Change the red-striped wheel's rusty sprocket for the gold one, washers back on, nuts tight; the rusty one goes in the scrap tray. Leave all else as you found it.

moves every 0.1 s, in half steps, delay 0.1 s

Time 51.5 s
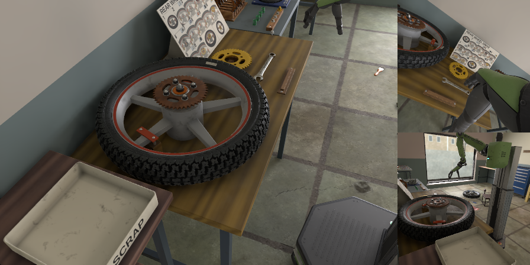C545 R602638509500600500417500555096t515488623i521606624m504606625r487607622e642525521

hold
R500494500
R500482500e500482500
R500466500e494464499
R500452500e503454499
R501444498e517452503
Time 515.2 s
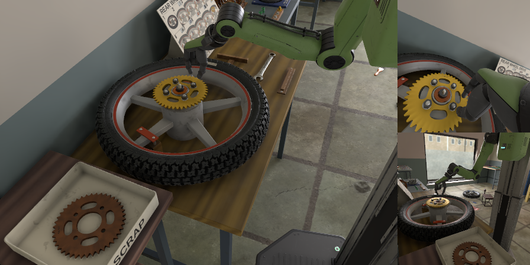C545 R491644461491599495431497572012t514527624i515566625m507543568r490542561e584616437

R501496503511482486500m500500502r500499503
R492504497506484490500m499500502
R486510492504486493500m499500502
R491508492m500500502
hold
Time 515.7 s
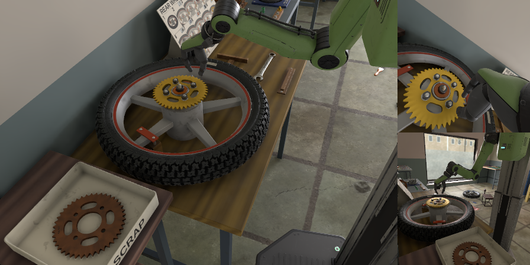C545 R491644461502600503419500559013t515527624i515566625m506543573r490540566e580616436

R500500500500500500500
hold
hold
R498490499504494498500
R499482497507488497500
R499482497509484496500
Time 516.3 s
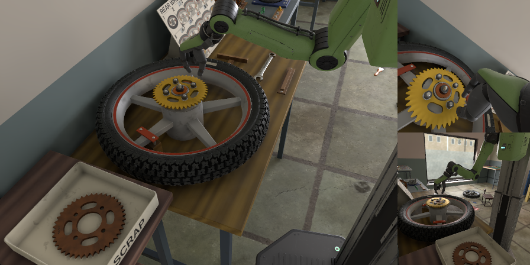C545 R490642461503600505417499556013t515527624i515566625m507543574r490540566e580616436

R500486500512482496500
R499490502515478495500
R501496503518474494500
R501502503518474494500
R500506504518474494500
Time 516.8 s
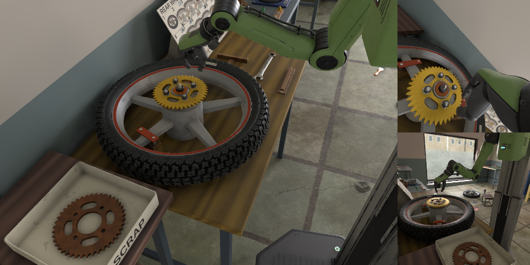C545 R491640462505598519408497539013t515527624i515566625m507543574r490540566e580616436

R500508504518472494500
R499512502518472494500
R499514502518472494500
R498516499518474494500
R499518494515476495500
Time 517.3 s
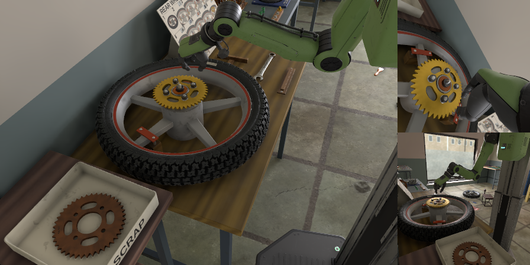C545 R490643463503593538401498512013t515527624i515566625m507543574r490540566e583617435

R498518492514478497500
R497518486510482499500
R496518483506486499500
R496510488503492499500
hold
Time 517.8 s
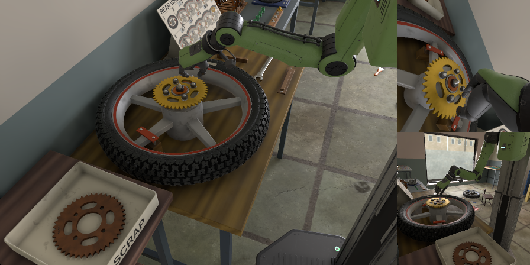C545 R489647461499589545400500497013t515527624i515566625m507543574r490540566e584618432

hold
R500500500500500500500
R501502498t501499501i500501500
R500508493498500499500t501506499i501494498
R498516487496500500500t500501500i500499500
R498520487496500500500t501509498i501491498m500500499r500500499
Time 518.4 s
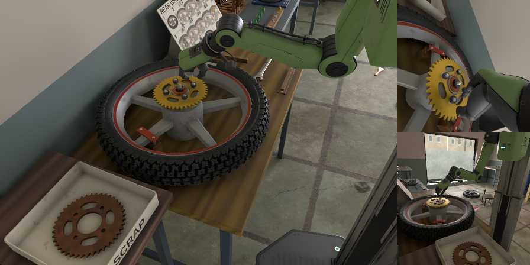C545 R489648460499590544400500496009t515529624i516564624m507543574r490540566e584618431

R501522491t501517495i502484495m500500497r500500497
R500518496498500499500t500502500i500499500m500500501r500500501
R501514498t499492502i498509502
Rt500487503i498512503r500500502
Rt501492503i499505502
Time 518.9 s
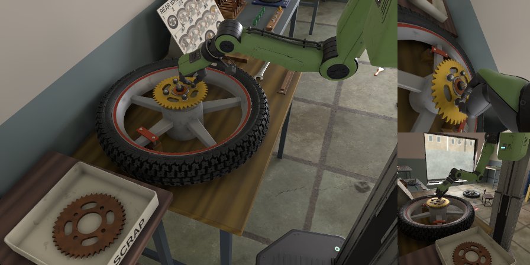C545 R489651458498590543400500496001t514537622i515563624m507543574r490540566e584619429

Rt502504500i501494499m500500499r500500499
Rt501509498i501491498m500500497r500500497
Rt501510497i502490497
Rt501509498i501491498m500500497r500500497
Rt501510497i501490497m500500497r500500497
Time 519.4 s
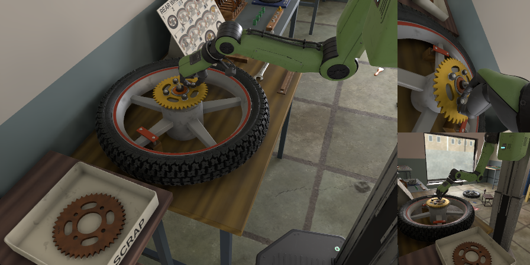C545 R489653458499591542400501496004t515534624i515561625m507543570r490540562e584619429

Rt501511497i501490497m500500497
Rt502512496i502488496m500500497r500501498
R500500500497504501500t502513496i502487496m500500497r500501498
R499500502490512501500t502514495i502486495r500501498
R499498502488518500500t502516495i502485495m500501498r500501498
R498498503487518499500t503517494i503484494m500501498r500501498
R498498503487520502500t504518494i503483494
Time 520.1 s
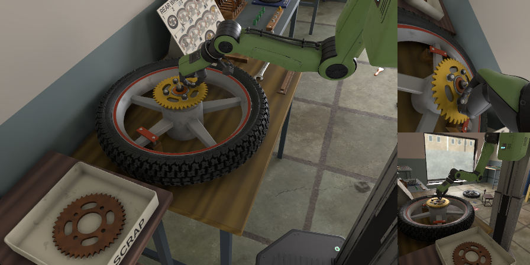C545 R489653458502593536400500505004t514534624i516561625m507544566r490542559e583618429

R500498504487520502500t505520493i503483494m500500498
R501498503487518502500t505521492i503482493
R499500502487518502500t505522492i503481493
R499500502489518503500t506523491i503480492
R501500503489520503500t506524491i503479492
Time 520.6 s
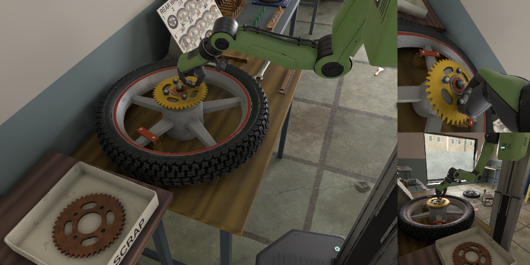C545 R489653458505597526402500521004t513534624i516560625m507544564r490542558e581618430

R501498503489520503500t507525490i503478491r500501499
R499498502489520503500t506526489i504477490
R497498501488518504500
R498498499490518505500t507526489i505477490m499501499r500500499
R498500496490518505500
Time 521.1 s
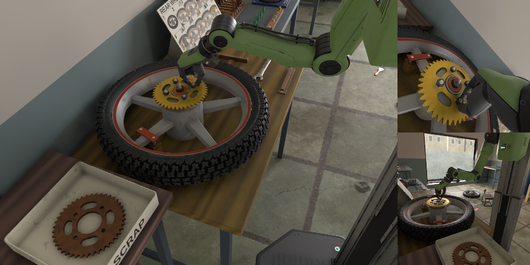C545 R489653459506599513408500539000t513536623i519558625m507544564r490543557e580617432

R498500496490518505500
R498498496490518505500
R499498497490520505500t510525489i504479490
R498498499489520507500
R498498496490518508500
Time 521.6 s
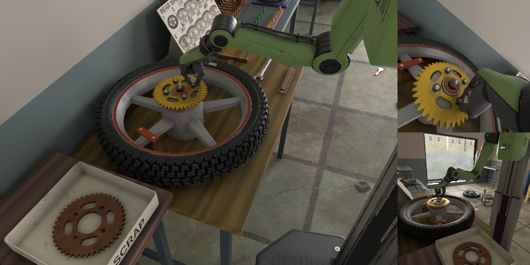C545 R489653459503600504415500553000t511537623i516558624m506545563r490543556e581617433

R498498496491514506500
Rt512525490i502478490
hold
hold
Rt514525489i504479491
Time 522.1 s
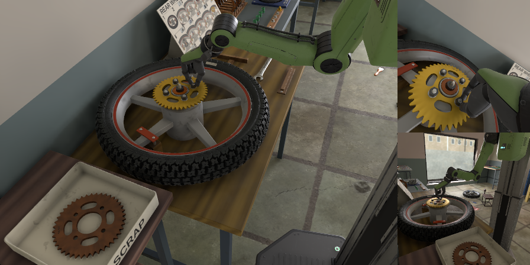C545 R490653459499600498421500561000t511538623i516557624m506545563r490543556e581617433

R498500499500500500500
hold
R498500496
hold
Rt512522491i504481492
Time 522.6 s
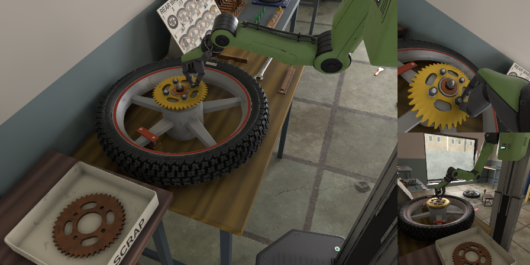C545 R490653460499600499421500561000t513538623i516558624m506545563r490543556e582617434

R494500494500498500500t505510497i501491497
R492500490500496500500t499499500i499500500
R490500489502496501500t499498500i497501500
R494498491503494499500t501501500i499499500
R496492495t503500500i499500500
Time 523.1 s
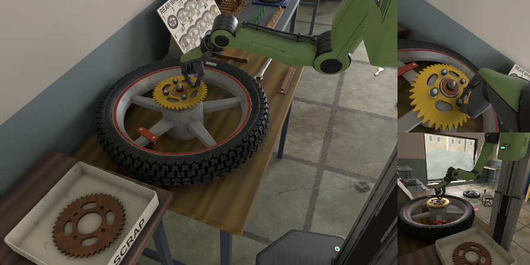C545 R489653459499600499420500560002t509535623i517559625m506545563r490543556e581617433

R498482496501498498500t504498500i499503499
R500472500503500499500t506492500i499507499m500501503r500498504
R503466502t506492500i499508500m500499507r500499505
R507468507504500498500t502494501i499504501m500499504r500499506
R512470512504500498500m500499506r500499506
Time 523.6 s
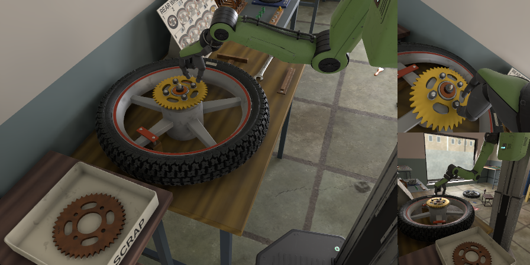C545 R490647459500600501419499559013t515528624i515567625m506545567r490542560e581617434

R512476512504502498500m500499505
R510484511504502498500t500501500r500499503
R501496503501500498500m500500503
R491506495498498499500r500500501
R490508494
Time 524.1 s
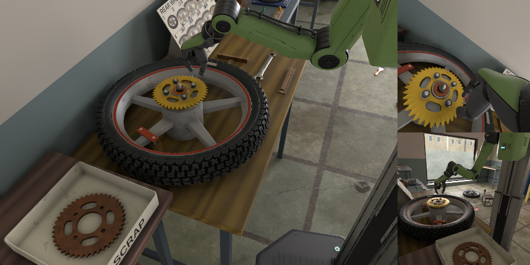C545 R491643461502600504420500559013t515527624i515567625m506543573r490540565e581616437

Rm500500501
hold
hold
hold
R505488496t500498500i500502500
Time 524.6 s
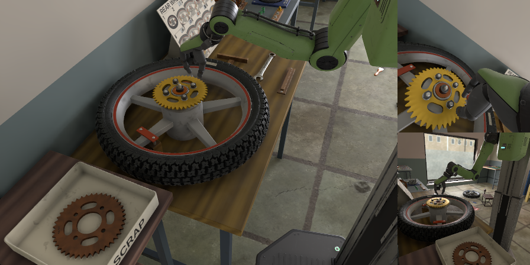C545 R491644461502600503419500559013t515527624i515567625m506543574r490540566e580616436

R512472491503498499500t500489500i500510500
R522452488504496498500t500481500i500518500
R529438483505496496500
R531430479505496496500
R530432478
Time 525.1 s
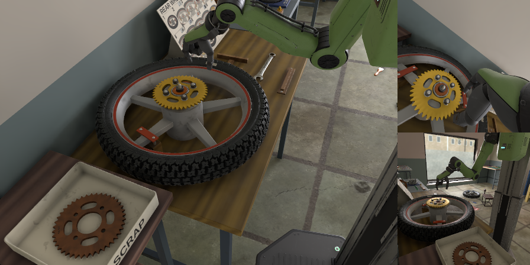C545 R496633458504600506418500557039t515510624i515584625m506543574r490540566e581616437

R525448482502498497500
R516466489502498497500
R508482495
hold
hold
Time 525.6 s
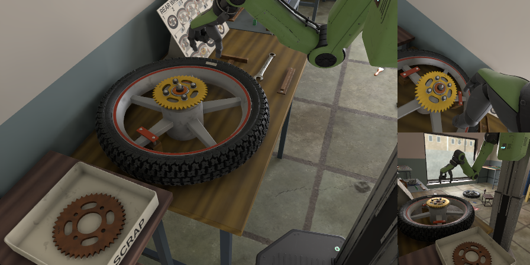C545 R500622455506599508417500556041t515508624i515585625m506543574r490540566e579615438

hold
hold
hold
hold
hold
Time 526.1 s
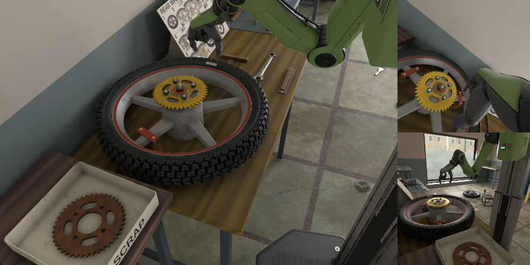C545 R500622455506599508417500556041t515508624i515585625m506543574r490540566e579615438

hold
hold
hold
hold
hold
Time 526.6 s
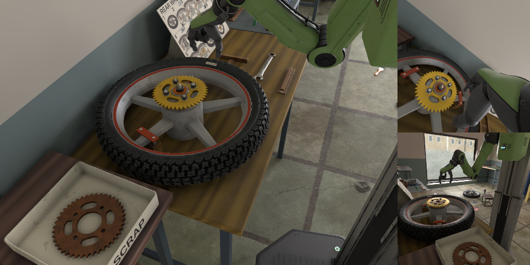C545 R500622455506599508417500556041t515508624i515585625m506543574r490540566e579615438

done
